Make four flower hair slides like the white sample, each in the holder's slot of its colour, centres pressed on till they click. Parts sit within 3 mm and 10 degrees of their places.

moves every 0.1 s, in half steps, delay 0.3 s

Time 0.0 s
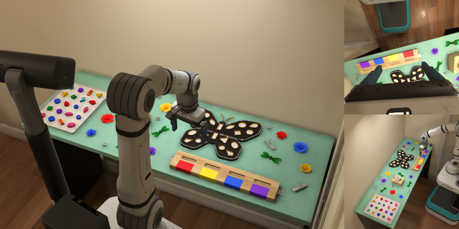C541 R498758516499600500419499558110e466653443

hold
B504500505
B514500518
B526501535
B534501551
R499500502 B537501558
B534502559
R498500500 B526502551
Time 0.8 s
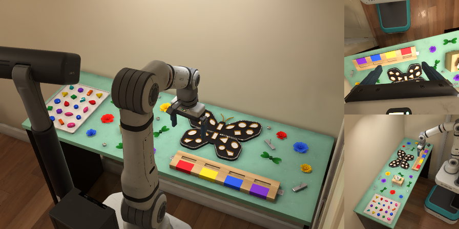C541 R498758524499600500416499555110e468653448

B513502534
hold
hold
R502500498
hold
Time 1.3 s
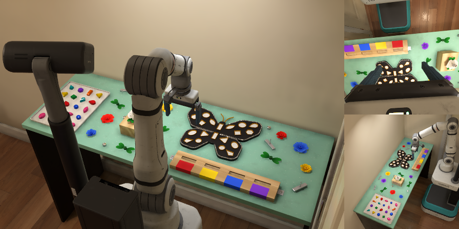C541 R493758539499600500410499544110e474653461

hold
hold
R512490503500500500460 B500500500
R531482505500502498460
R562496511500506498460
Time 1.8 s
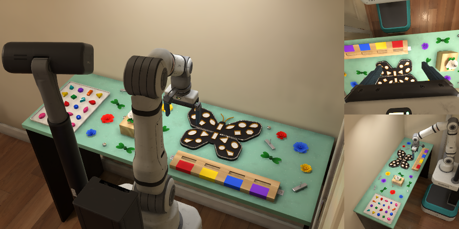C541 R493758539499600500410499544110e474653461

R588520515500508500460
R603538519500510500460
R605544519500512500460
R602546517500512498460
R605548519500512498460
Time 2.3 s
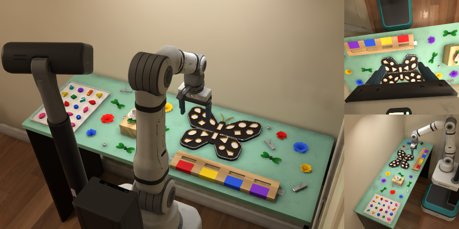C541 R507759541499600500412499548086e477654466

R605548519500512498460
R605548519500514498463
R603548519500514498500
R603550519502512498500
R605550519502512498500
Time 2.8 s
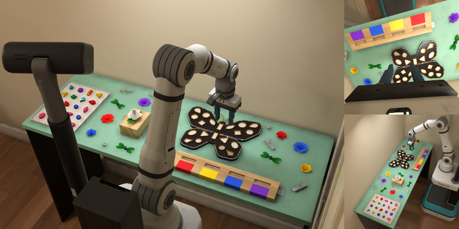C541 R535771547499600499418500557041e491659482

R605548519502512500500
R603550519500512500500
R599552520500510498500
R588552517500508498500
R574550514502508498500
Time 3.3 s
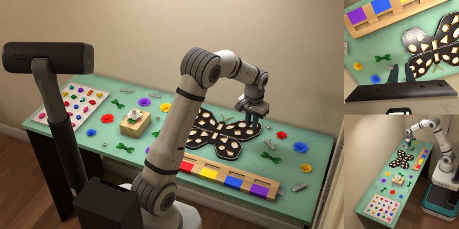C541 R562784552499600500425499566017e510671494

R549544509
R523534506
R506522501
R502514500
hold
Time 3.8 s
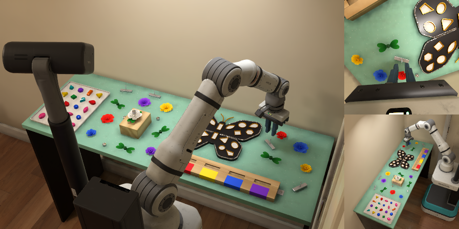C541 R580797556499600500430500571017e525685502

hold
hold
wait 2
R500508502
R498518502
R498532502
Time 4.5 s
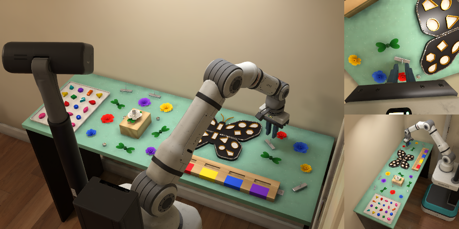C541 R581799556500600500429500571017e526687503

R500536502
R500532502
R500522500
R500512500
R500508500
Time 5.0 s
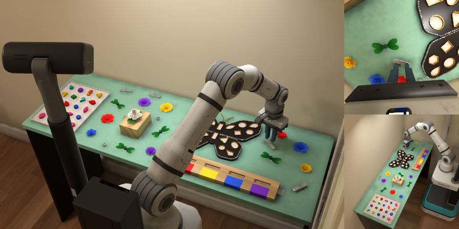C541 R581805556500600500429500571017e528690505

hold
hold
R500500498498500500483
hold
hold
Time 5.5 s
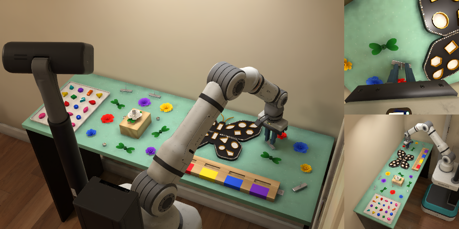C541 R581809556500600500430500571017e529692506

hold
hold
hold
hold
hold
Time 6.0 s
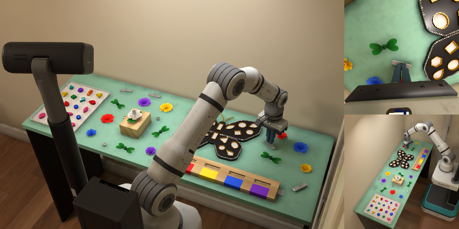C541 R581809556500600499430500571002e529692506

R496484500
R488468497502498500500
R457458491502490500500
R426460484500482500500
R405468478498478500500
R399478475498476502500
R397486475500474502500
R395488477500474502500
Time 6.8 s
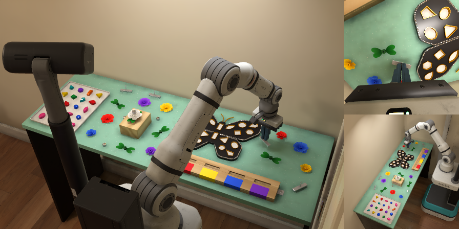C541 R572802554500600500425500566002e522684503

R395490475500472500500
R395490475500472500500
R395490475500472502500
R397488475498472502500
R397488475498472502500
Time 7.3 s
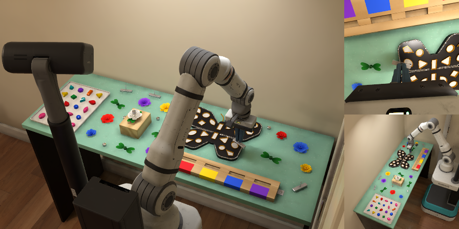C541 R545798548500600500412500547002e507671497

R395490477500474500500
R395492477500476500500
R399494477500478502500
R411502477500482502500
R428512482500486502500
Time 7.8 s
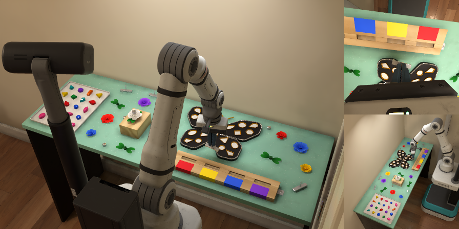C541 R518795541501600500403501523002e492663491

R455520491500492502500
R479524496500496502500
R496520498
R498512500
hold
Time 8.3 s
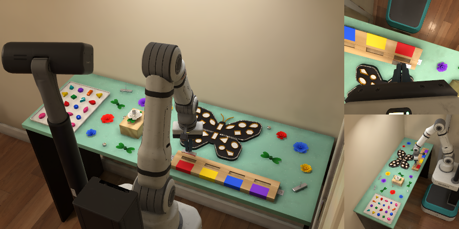C541 R498796536500600500400500509002e483660488

R500502500
hold
hold
hold
R500500500
R502504500
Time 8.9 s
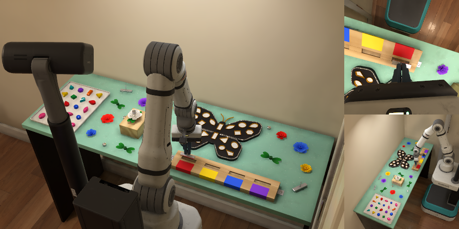C541 R496800535500600500400500508002e483661491

R502506500
R502508500
R502508500500502500500
R504508498
R504506498
R502506500
R500506500
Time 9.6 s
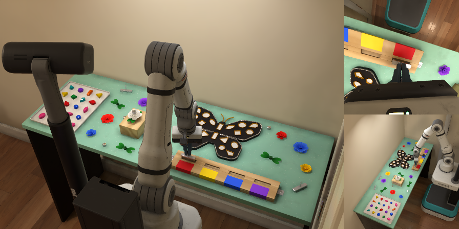C541 R497802535500600500400500508002e484662492

R500506500
hold
R500502500
R500502500
R500506500
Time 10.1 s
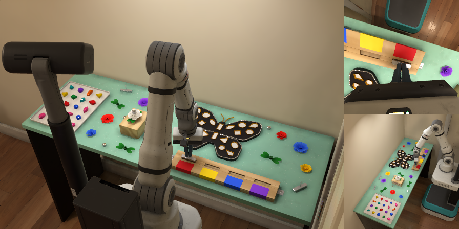C541 R497804535500600500400500509002e485663494

R500508500
R500510500
R500506500
hold
hold
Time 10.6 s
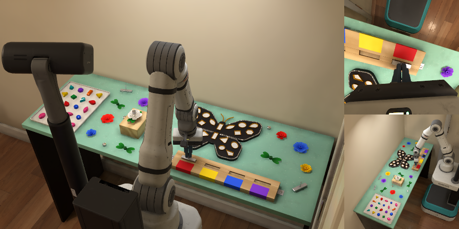C541 R497805535500600500400500509002e485664495

R500502500500502500511
hold
hold
hold
hold
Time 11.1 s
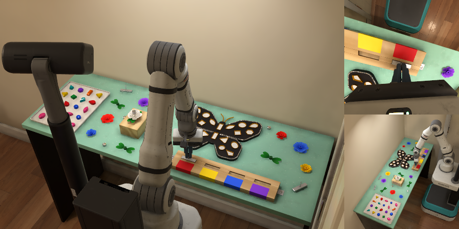C541 R497805535500600500400500510002e485664495

hold
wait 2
R500482500
R498464500500496500500
R479454506500484500500
R454460517500472498510
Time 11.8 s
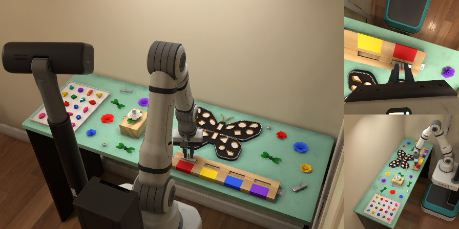C541 R497805535500600500400500510013e485664496

R432474525500464498500
R421490529500462500500
R415502529500460502500
R413508530498460502500
R417508529498462500500
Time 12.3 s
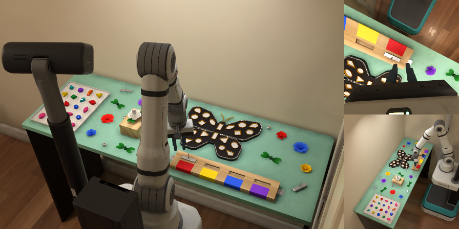C541 R487796539501600500401501489023e479660489

R421508529500462500500
R422508526500460502500
R424508526500460502500
R424508526500462502500
R422508526500462502500
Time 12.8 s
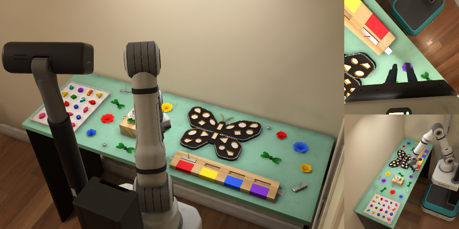C541 R467798545501600500409501458023e469662494

R415512529500462500500
R407516532500462500500
R413520530500466502500
R430522524500470502500
R457524515500480502500
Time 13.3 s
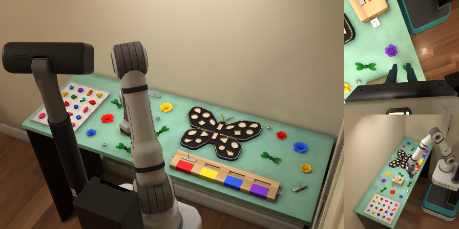C541 R446800552501600500430500429023e459666500

R477526509502490500500
R492520503502496500500
R498514500
hold
hold
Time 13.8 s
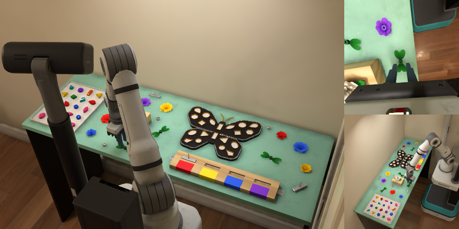C541 R430807558501600500448500415023e450672507

hold
hold
R500500500
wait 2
R506510501
R510520503500498500500
R508526503
R504524502500498500500
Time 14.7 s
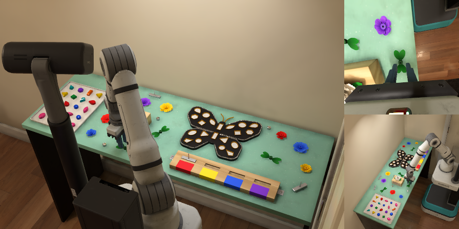C541 R430808558500600500448501415023e449673508

R502518500
R502512500
R500506500
hold
hold
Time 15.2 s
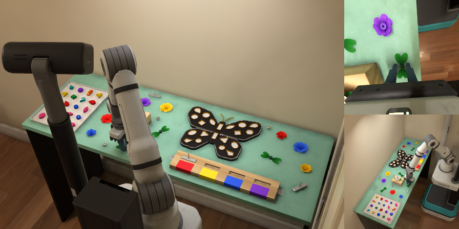C541 R432814558500600500449500414023e449676512

R500500500500500500483
hold
hold
hold
hold
hold
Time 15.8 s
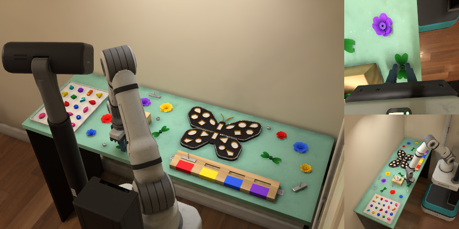C541 R432815558500600500449500414022e448677513

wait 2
R504482498
R515464494
R544452483
R575452472498498500500
R597460465498496500500
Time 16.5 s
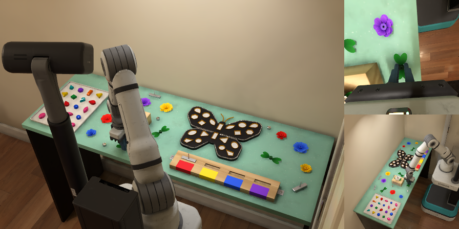C541 R432812558500600500449500414013e449676512

R603468463
R604474461500498500500
R606476460500498498500
R606478460500496498500
R606478460
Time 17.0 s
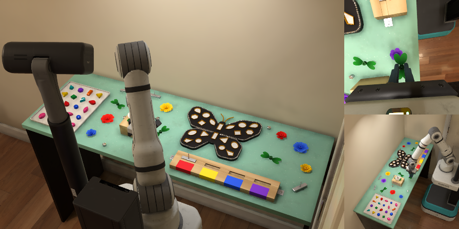C541 R454802550499600500451500413013e461667501

R606478460
R606482460498498498500
R599490465
R585500471500498498500
R556512480500498498500
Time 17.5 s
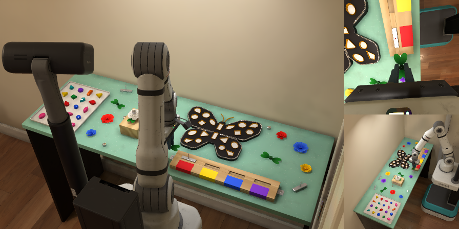C541 R482796540499600500453500412013e475661490

R527522489
R508522497
R502514502
R502506500
R500502500
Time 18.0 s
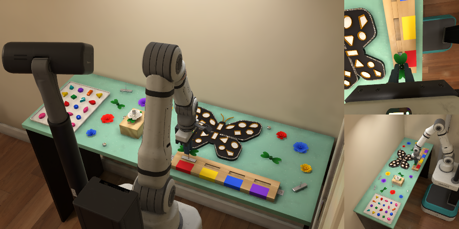C541 R497798535500600500454500411013e483660488

hold
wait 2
R500502500
R500504502
R502506504
R502504502
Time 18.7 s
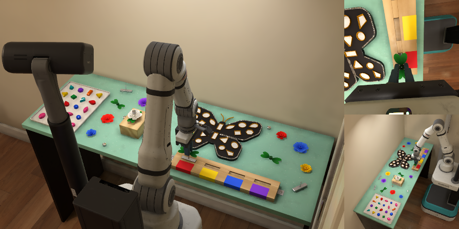C541 R497800535500600500454500411013e483661490

R500504500
hold
R500504500
R500506500
R500510500
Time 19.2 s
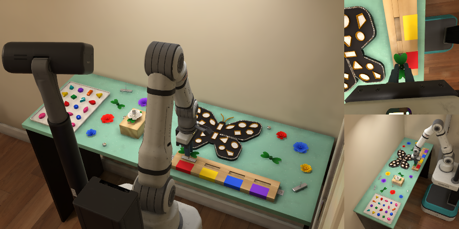C541 R498801535500600500454500411013e484662491

R500510500
R500510500
R500510500
R500510500
R500510500
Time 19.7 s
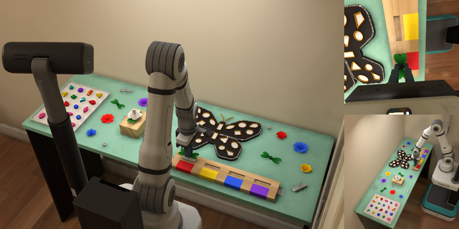C541 R498803535500600500454500411013e484663493

R500510498
R500510498
R500510500
R500510500
R500510500
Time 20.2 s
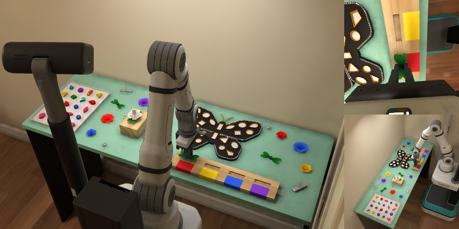C541 R498806535500600500454500411013e485664496

R500510500
R500508500
hold
R500500500
hold
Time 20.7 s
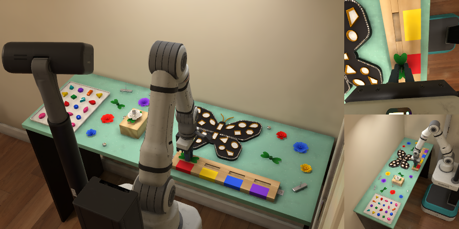C541 R498809535500600500454500411013e486666498

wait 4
R500500500500500500510
R500500500500500500507
hold
hold
hold
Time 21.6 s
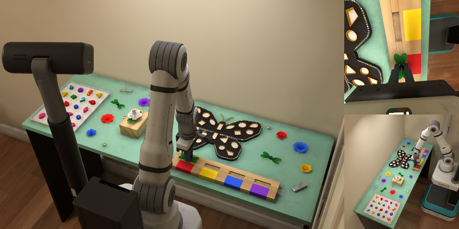C541 R498809535500600500454500411013e486666498

hold
R500482500
R498460502500502500500
R491432507500504500500
R480416516500506500500
R455426535500510500500
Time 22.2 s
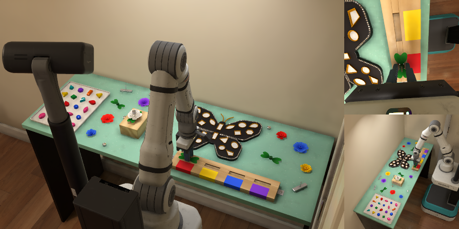C541 R498807536500600500454500411020e486665497

R433448551500514500540
R419470565500514500540
R413482570500514502540
R411490570500516502540
R411494570500516502536
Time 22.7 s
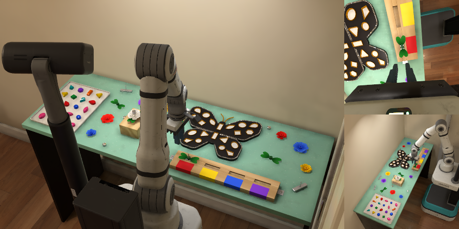C541 R487789544501600500446500416020e478659486

R413496570500516502500
R413494570500516502500
R411494570502516500500
R411494570502516500500
R411494568500516502500
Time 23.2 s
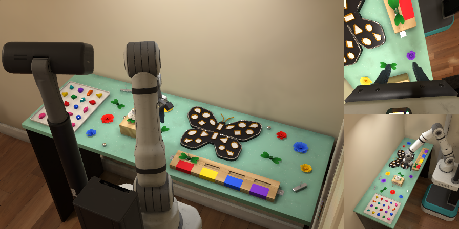C541 R466787560500600500436500423060e469662495

R413494570500516502500
R413494570500516502500
R413492568502516500500
R413492568502516500500
R413494568502516502500
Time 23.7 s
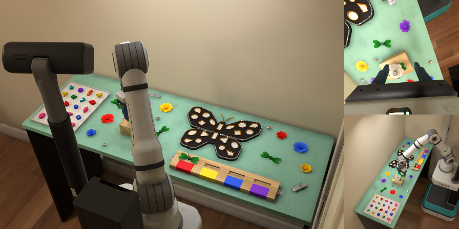C541 R442785578500600500426500433069e459670506

R415506568500518502500
R419522565500520502500
R429552554500520500500
R446576542502520500500
R467586526502514502500
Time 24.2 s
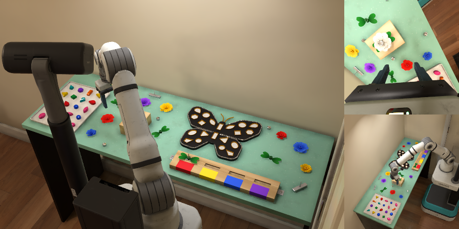C541 R419783595500600500416500445069e447682518

R483580514502508502500
R494562505
R498542502
R500524500
R502512500
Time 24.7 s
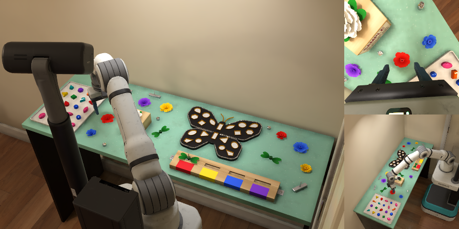C541 R406803605500600500409500458069e439699529

R500506498
hold
hold
hold
hold
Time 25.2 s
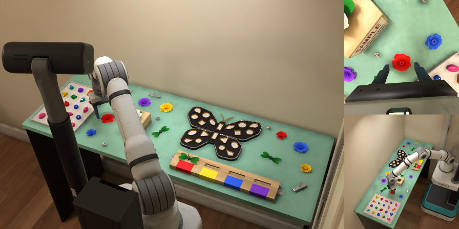C541 R406808605500600500409500458069e438703531

R502510500
R504520498
R502526498
R500522500
R500516500
R500510500
hold
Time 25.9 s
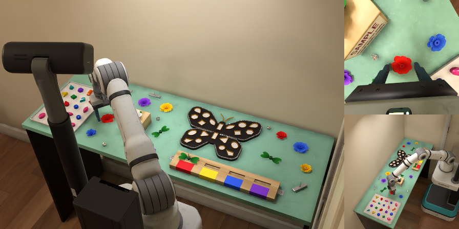C541 R407811605500600500409500458069e437704532

R500502500
R500500500500500500477
hold
hold
hold
hold
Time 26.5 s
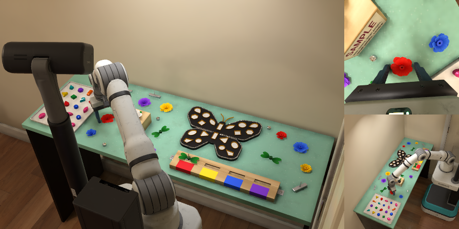C541 R407814605500600500409500458069e437706533

hold
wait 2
R500482500
R502462498500502500500
R504430498500504500500
R508406495500506500500
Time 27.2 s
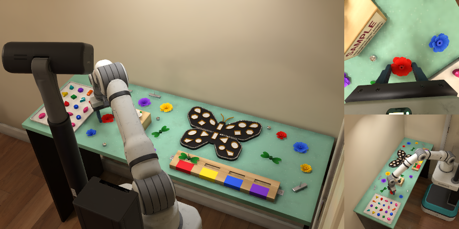C541 R407814605500600500409500458057e437706533

R515392490500508500500
R524394481498512500500
R541406469498516500500
R558426456500520500500
R572456442500520500500
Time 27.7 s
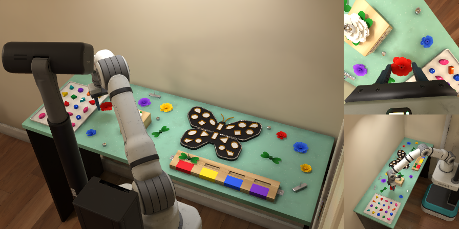C541 R409792603500600501407500463057e440695527

R581486435498518498500
R585506432498514498500
R587512432500512500500
R587514430500512500500
R587516432498512500500
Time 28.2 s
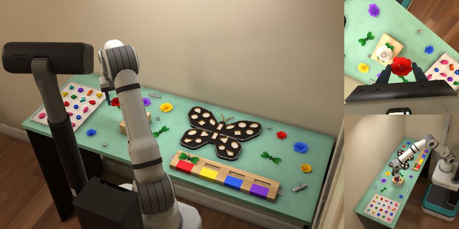C541 R426780590500600500402500479057e450678514

R585516432498512498500
R585514432500512498500
R587512432500514500500
R587514432500514500500
R587516432500512498500
